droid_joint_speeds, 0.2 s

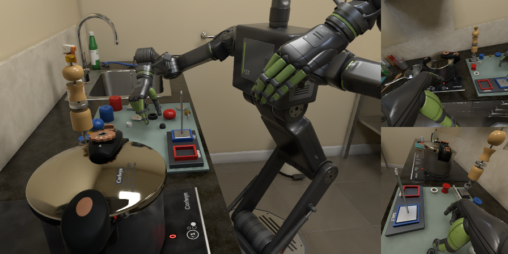R joints 53 43 -46 110 76 -72 24, 455 -89 77, -22 29 -93, 81 59 -1, 43, tips 15 7 124, 15 86 126, 6 44 74, -10 40 66, -22 39 59. L joints 122 96 -77 115 110 -89 34, 334 370 300, 0 -38 -93, -100 0 0, 96, tips 15 12 123, 21 -106 124, 4 -106 125, -13 -107 122, -28 -104 102. Torso joints 432. Base. Camera 747 791 487, -40 -80 -44, -89 45 0

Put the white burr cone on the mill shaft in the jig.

[-0.13, 0.20, 0.07, 0.15, -0.37, 0.10, 0.59, 0.55, 0.000, 0.000, 0.000, 0.000, 0.000, 0.000, 0.000, 0.000, 0.000, 0.000, 0.000, 0.000, 0.000, 0.000, 0.000, 0.00, 0.00, 0.00, 0.00, 0.00, 0.00, 0.00, 0.00, 0.000, 0.000, 0.000, 0.000, 0.000, 0.000, 0.000, 0.000, 0.000, 0.000, 0.000, 0.000, 0.000, 0.000, 0.000, 0.000, 0.000, 0.000, 0.00]
